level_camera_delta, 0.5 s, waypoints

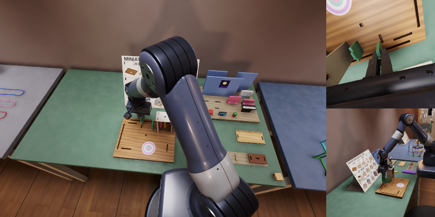R -112 694 422, 0 100 0, -98 0 18, 5. Base. Head 5 55. Camera 787, 0 82 57, 100 0 0

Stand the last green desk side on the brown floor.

R491514485500491501495 B500500500 E499498
